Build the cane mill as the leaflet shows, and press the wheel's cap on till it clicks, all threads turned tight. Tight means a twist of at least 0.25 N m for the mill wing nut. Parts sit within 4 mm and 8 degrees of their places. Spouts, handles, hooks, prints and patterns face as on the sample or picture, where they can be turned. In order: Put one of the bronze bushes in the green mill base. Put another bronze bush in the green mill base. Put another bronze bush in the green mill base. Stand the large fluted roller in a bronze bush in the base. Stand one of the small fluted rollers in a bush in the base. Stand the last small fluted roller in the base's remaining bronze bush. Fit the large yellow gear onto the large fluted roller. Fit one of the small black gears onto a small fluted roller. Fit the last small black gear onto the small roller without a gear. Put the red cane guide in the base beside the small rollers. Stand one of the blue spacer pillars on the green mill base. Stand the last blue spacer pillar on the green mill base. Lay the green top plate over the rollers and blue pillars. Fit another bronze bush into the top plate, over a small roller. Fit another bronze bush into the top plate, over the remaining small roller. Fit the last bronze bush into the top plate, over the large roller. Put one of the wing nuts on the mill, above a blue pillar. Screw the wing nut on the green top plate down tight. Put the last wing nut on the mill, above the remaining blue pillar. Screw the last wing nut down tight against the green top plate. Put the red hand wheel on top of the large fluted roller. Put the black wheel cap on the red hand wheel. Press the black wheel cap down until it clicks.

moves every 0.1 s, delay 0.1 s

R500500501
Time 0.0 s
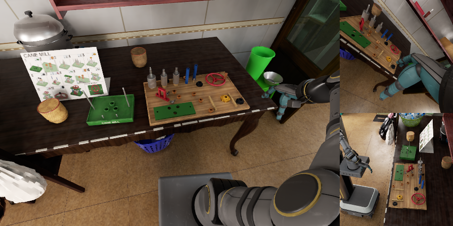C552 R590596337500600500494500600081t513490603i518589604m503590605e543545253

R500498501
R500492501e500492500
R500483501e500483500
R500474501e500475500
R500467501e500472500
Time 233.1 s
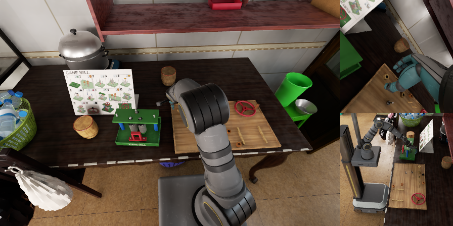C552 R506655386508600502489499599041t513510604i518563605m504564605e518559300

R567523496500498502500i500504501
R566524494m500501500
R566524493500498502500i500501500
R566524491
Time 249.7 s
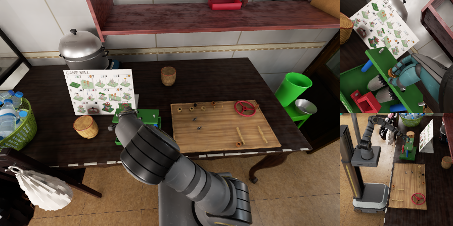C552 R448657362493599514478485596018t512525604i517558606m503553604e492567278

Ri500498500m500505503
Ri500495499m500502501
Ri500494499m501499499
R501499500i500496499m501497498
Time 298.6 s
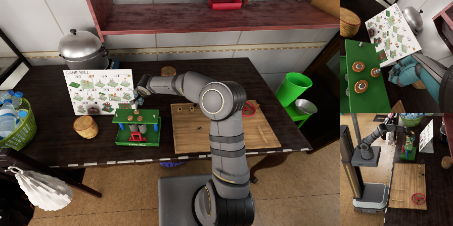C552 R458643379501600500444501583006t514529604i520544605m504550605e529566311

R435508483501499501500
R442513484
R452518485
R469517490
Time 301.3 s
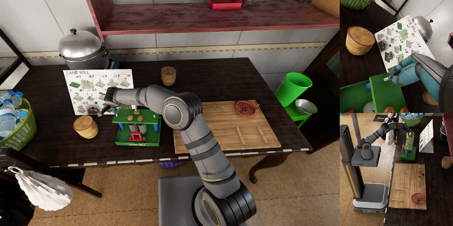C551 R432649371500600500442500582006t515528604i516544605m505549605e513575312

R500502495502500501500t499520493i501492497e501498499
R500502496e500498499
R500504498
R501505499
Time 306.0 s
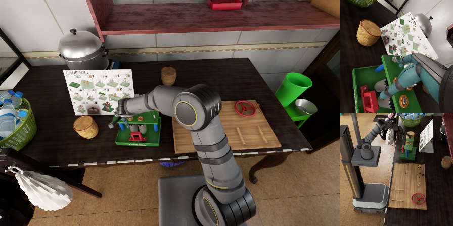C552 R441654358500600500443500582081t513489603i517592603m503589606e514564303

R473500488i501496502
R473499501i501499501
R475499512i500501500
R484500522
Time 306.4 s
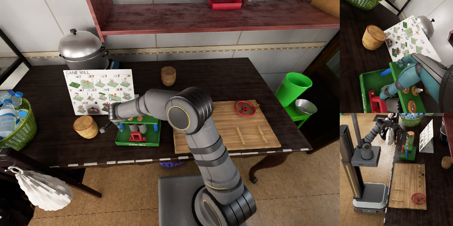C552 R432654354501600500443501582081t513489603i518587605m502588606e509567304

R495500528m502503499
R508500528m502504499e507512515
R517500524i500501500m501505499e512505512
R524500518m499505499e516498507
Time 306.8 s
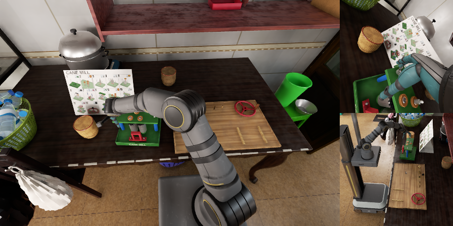C551 R434652361501600500442501582081t513489603i518589604m505587606e513570308

R528499511e517491502
R528499499
R527499488m499499500
R519500479m500498500
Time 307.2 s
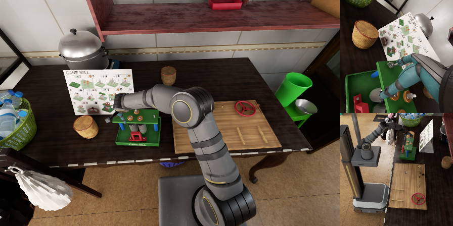C551 R443652365500600500442500581081t513489603i519590604m504592605e520566308

R508500473
R494500473i499497501
R485500476
R478500482i501497501
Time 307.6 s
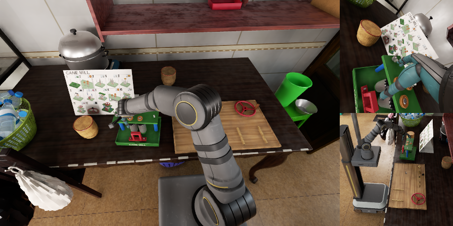C552 R441654358500600500443500582081t513490603i517590604m504590605e514564304

R474500489
R473499501i501502499
R475499512i501504499
R483500522m501501501
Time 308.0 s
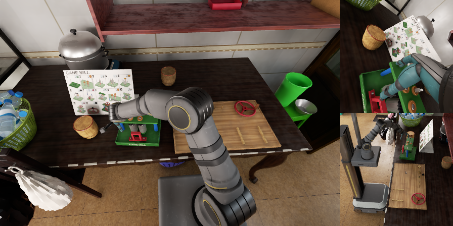C552 R432654354501600500443501582081t513490603i517585606m502588605e509568304

R495500528m501503500
R508500528m501504500
R517500524
R524500518m500504499
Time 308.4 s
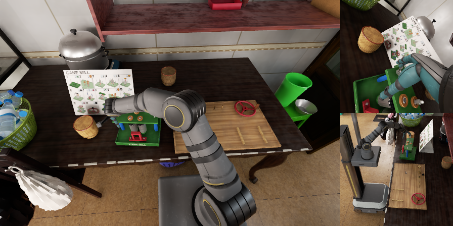C551 R435653362501600499442501582081t513489603i518589604m505588606e514570309

R528499511m498503499
R529499499
R527499489m499499500
R519499479i498499500
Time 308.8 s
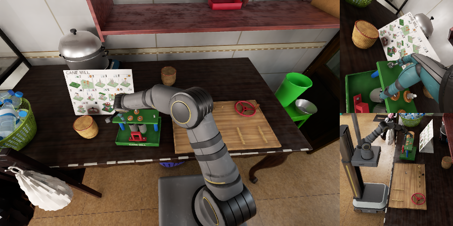C551 R443653365500600500442500581081t513489603i520591604m503591605e519566308

R508500473e502485485
R494500472i498496501m500499500
R485501476
R477499482i501500500
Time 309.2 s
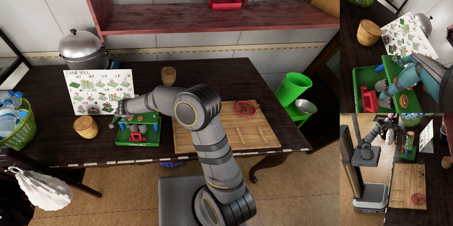C552 R440654357500600500443500582081t513489603i516587605m503590605e513564303

R474500489
R473499501i501504499
R475500512
R483500521m502501500
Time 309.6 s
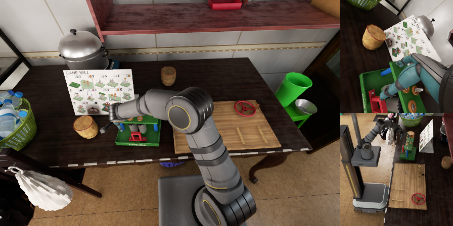C552 R432654354501600500443501582081t513489603i517586605m502588605e509568304

R494500528m502503500
R507500528m502504500
R516500525m501505500
R524500518
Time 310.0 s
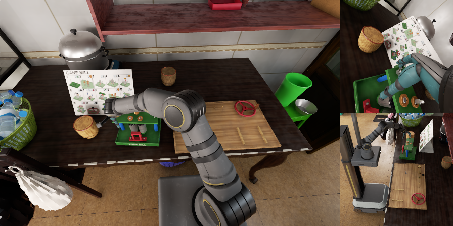C551 R434653361501600500442501582081t513489603i517589604m505587606e513570309

R528499511m499504499
R529499500m498500500
R527499489m499499500
R519499479m499498500
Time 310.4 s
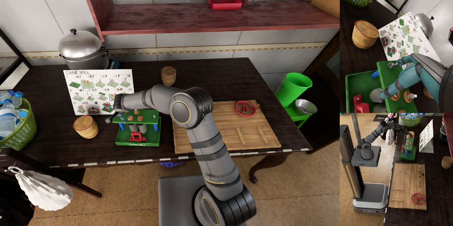C551 R442653365500600500442500581081t513489603i519590604m505592605e518568309

R508500473
R495500473i499496502e496491488
R486500476e492498492
R478500482i501495502e489504497
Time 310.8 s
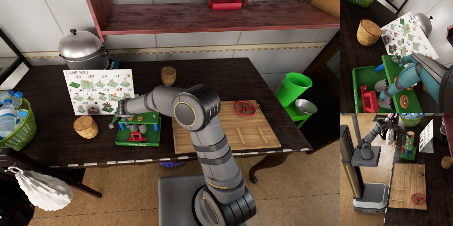C552 R441654358500600500443500582081t513489603i517592603m504590605e514564303

R473500488e486509501
R472499500
R475499511i501501500
R483500521
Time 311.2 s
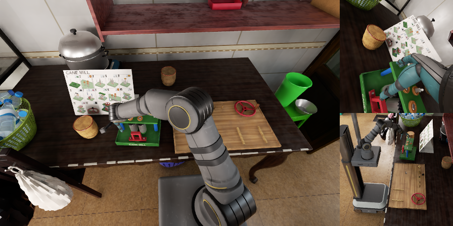C552 R432654354501600500443501582081t513489603i517587605m502588605e509568304

R494500527i500502499
R507500528m501504499
R516500525m501505499
R524500519m500505499
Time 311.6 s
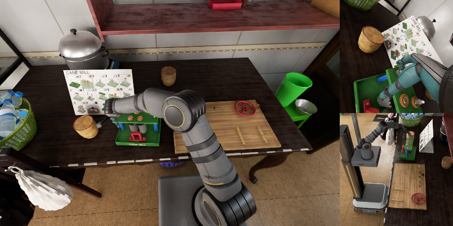C551 R435653362501600500442501582081t513489603i518586605m505587605e514570309

R528499512
R529499499m498501500
R527499489i499503499m499499500
R519500483m499498501
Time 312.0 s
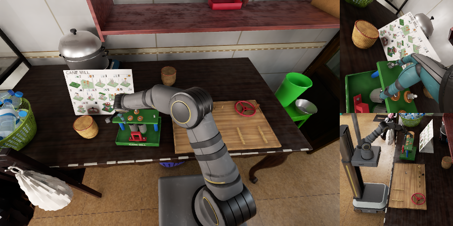C551 R443653365500600500442500581081t513489603i519588605m504592605e519566308

R510500483i499501500
R503500487i499498501
Ri499495502
hold
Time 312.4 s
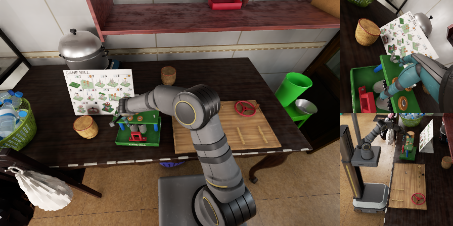C551 R446653360500600500443500582081t513489603i517595602m503590606e519563305

Ri501492503
Ri502491504
Ri502490504
R500499497t500505502i502493503m500494500
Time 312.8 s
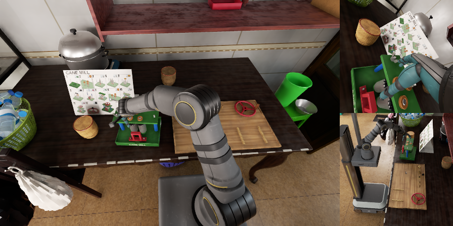C551 R446653360500600500443500582081t513489603i516595602m503590606e519563305

R500496497t500511501i501494502m500489499
R504491499500500500500t500512501i501495502m500489500
R509483502500501500500t500511500m500489500
R520477508500503500500t500508500m500488500
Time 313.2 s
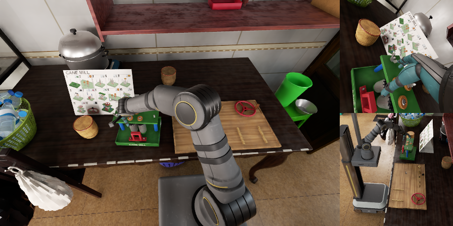C552 R446652360500600500443500582077t513497604i517592603m503581605e520563305

R532474515501505501500t500508500m500488500
R544476519501506501500t500511499m500488500
R554482520501507501500t500500498m500488500
R559487521501508501500t500503499m500488500e530487491
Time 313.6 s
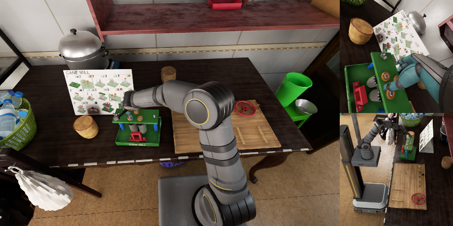C551 R455644364500600501447499585056t513509605i518587605m503567605e526558302

R562492521501509501500t500507500m500495500
R563495521501509501500t500510500m500494500
R563498520500508500500t500510500
R563499519501508500500t500510500
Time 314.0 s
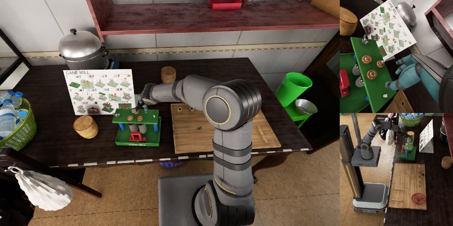C552 R470642370498600502456497590045t513515605i518587605m503557606e531555298

R563500519501508500500t500503499i500495501m500498499
R563500519501508501500t501516495i500485502m500493497
R563500519501508501500t500502500i500497500m500499500
R562499519501508501500i500497499m500501501
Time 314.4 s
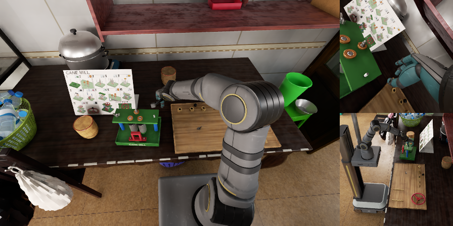C552 R493642378498600503465496594024t513527603i517576608m503551604e540554296

R559500518501508500500t499496502i500501497
R550500516501507500500
R538500512i500495499
R524499508500503500500i500491500
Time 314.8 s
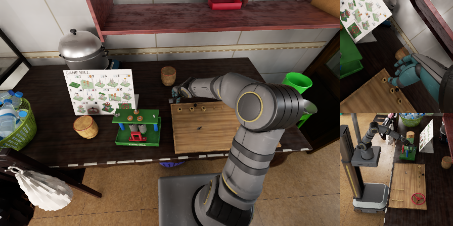C552 R510642383498600505472495596027t513525605i517575606m503553605e546554295

R512499504i500488500
Ri500489500
Ri500488500
Rt501507498i500496499m500498499
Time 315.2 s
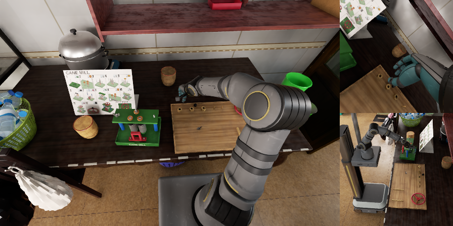C552 R516642385498600505475495597021t513525605i517564605m503554605e549555295

Rt502522492i500488497m500493497
Rt500499500i500496500m500501500
Rt500503499i500494499m500499499
Rt499488504i500500502m500504502
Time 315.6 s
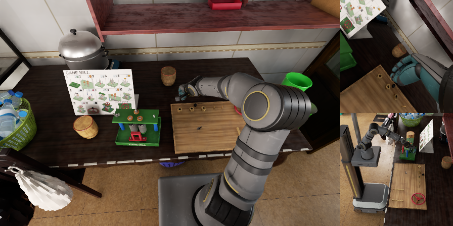C552 R516642385498600505475495597005t513535602i517553604m503551604e549555295

R500500500i500500501m500502501
hold
hold
hold
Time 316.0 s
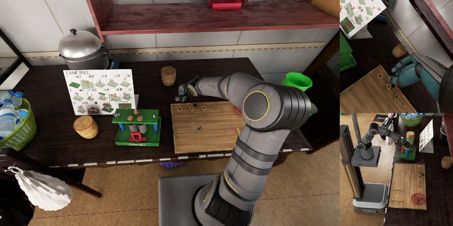C552 R516642385498600505475495597014t513527604i517553606m503553605e549555295

Rt500499500
B500504500
B500510500
B499518500
B499526500
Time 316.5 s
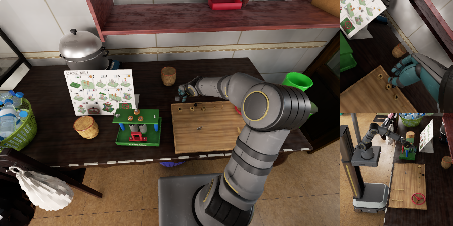C551 R519641385498600505474495597015t513525605i517553606m503553605e552553296

R499500500 B498534500
B498541500
B498547501
B498552501
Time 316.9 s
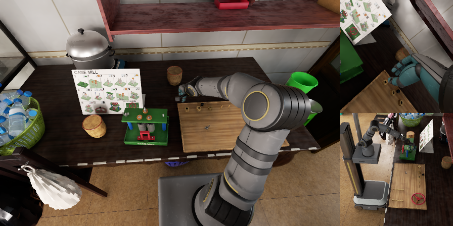C552 R515643385498600505475495597015t513525605i517553606m503553605e547556296

B498558500
B497563500
B497567500
B497570501
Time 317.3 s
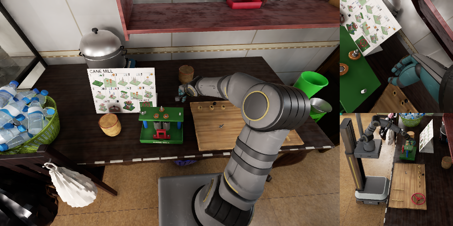C552 R510642385498600505473495596015t513525605i517553606m503553605e544554297

B497572501
B497574501
B497575500
B496576500
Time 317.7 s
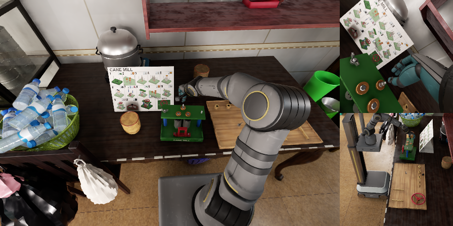C552 R504647382498600505474495597015t513525605i517553606m503553605e533560292

B496575500
B497574501
B497571501
B497568501
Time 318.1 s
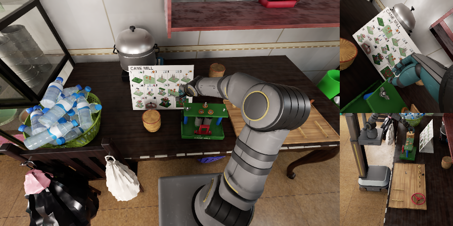C552 R513641386498600505474495596015t513525605i517553606m503553605e547553297

B497564500
B498559500
B498554500
B498548500
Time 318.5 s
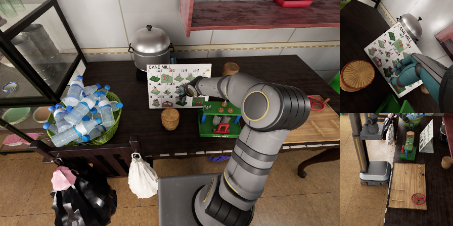C552 R512642388498600505473495596015t513525605i517553606m503553605e544554299

B498542500
B498536501
B499529501
B499521500
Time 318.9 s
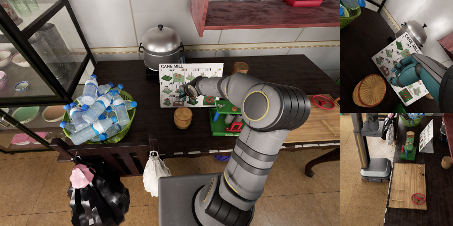C552 R515642386498600505474495596015t513525605i517553606m503553605e549555297

B499513500
hold
hold
hold
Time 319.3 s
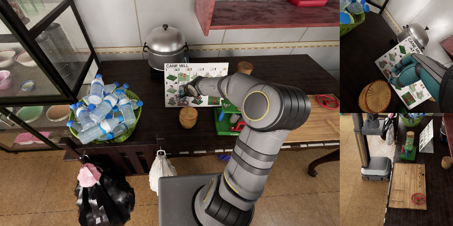C552 R516645379498600505474495596015t513525605i517553606m503553605e549557290

hold
hold
R508501500500501500500
R518502501500503500500
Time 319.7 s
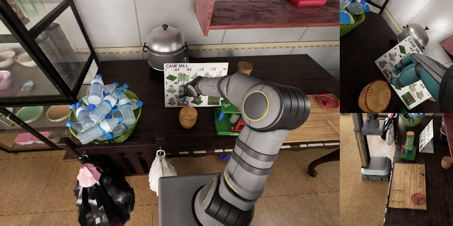C552 R515645379498600505474495596015t513525605i517553606m503553605e549557290

R534503502501506500500
R548505502501509501500
R560506503502511501500
R566507502502512501500
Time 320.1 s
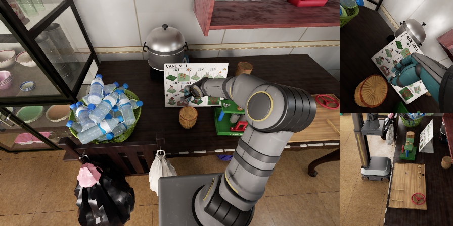C552 R524646380498600506479494598015t513525605i517553606m503553605e551557289

R569508503502512500500
R569508502502512500500
R569508502502513500500
R569508501502513500500
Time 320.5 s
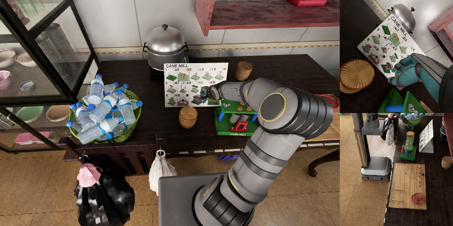C552 R549649381498600509495491599016t513525605i517553606m503553605e560559287

R566509500502513500500
R562508499502511500500
R548507499502509500500
R534505499501506500500
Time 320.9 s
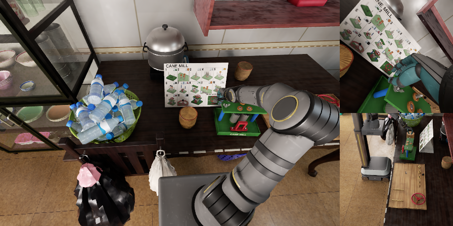C552 R571651381499599511509489599016t513525605i517553606m503553605e567562287

R518503499
R508501500500502500500
R502500500
hold
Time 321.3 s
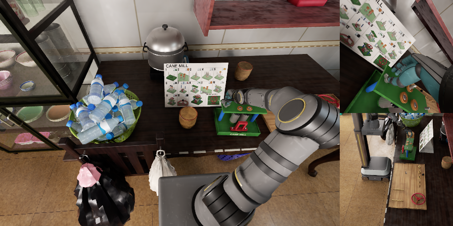C552 R577653381499599512513489598016t513525605i517553606m503553605e568563287

hold
hold
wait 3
R500502500
R500504501500502500500
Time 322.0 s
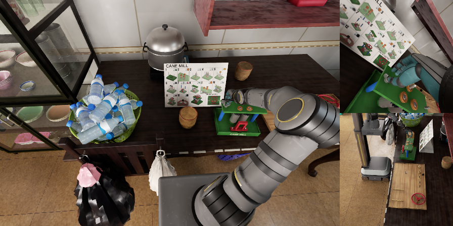C552 R577652381499599512513489598016t513525605i517553606m503553605e568563287

R500506501500503500500
R500507501500504501500
R500507500500504501500
R500507501501504501500
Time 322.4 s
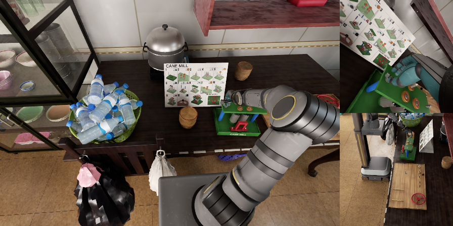C552 R577655381499599512517489598016t513525605i517553606m503553605e566562288

R500507501501504500500
R501507501500504500500
R501506501500506501500
R501504501500513502500
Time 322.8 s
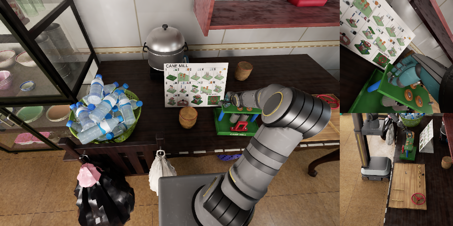C552 R577657381499599512521488597016t513525605i517553606m503553605e562562291

R500502501500519502500
R500500501500523502500
R501498501500525502500
R502498501500525503500
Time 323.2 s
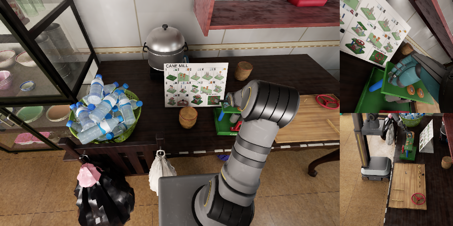C552 R577658381499599512544490589016t513525605i517553606m503554605e547562298

R501498502500525503500
R501499502500525503500
R501498502500525502500
R501498501500525502500
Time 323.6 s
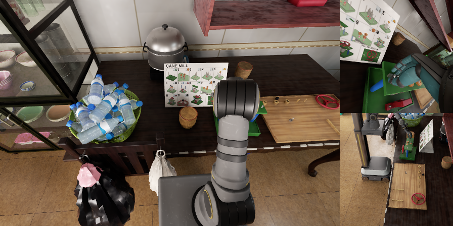C552 R578658382498599513568492572016t513525605i517553606m503554605e532564302

R501499501499525502500e467516510
R501499501500525503500
R502500500499526503500
R502500500500526503500
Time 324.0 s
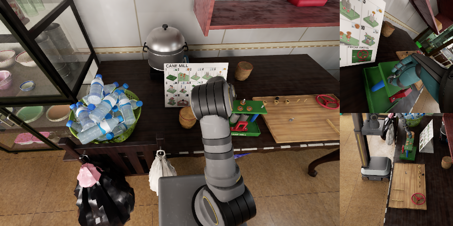C552 R578657382499599513585494553017t511524605i517553606m504555606e524568304

R502500500499526502500t502501500m500498499
R501500499500525502500
R502500499500525503500t503502500m499497499
R502500499500525503500t504503499
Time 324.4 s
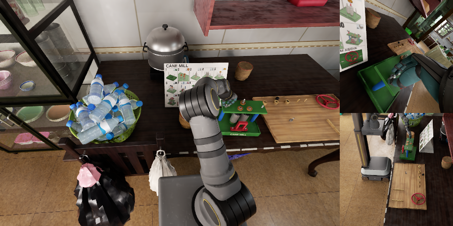C552 R578657382499599513597498523019t510523605i517553606m504556606e517575308

R502500499499525503500m499496498
R502500499499526503500t505503499
R501500498499526503500t505504499m499495498
R501500498500526504500t506504499
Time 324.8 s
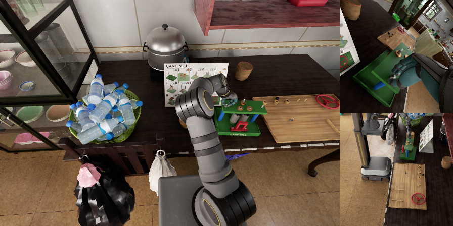C552 R579657382500599512600501498019t510523604i517553606m504555605e517580311

R501500498500526504500t507505499
R501500498500526504500m499494498
R501500498500524503500t508506499
R501500498499519503500t508507499
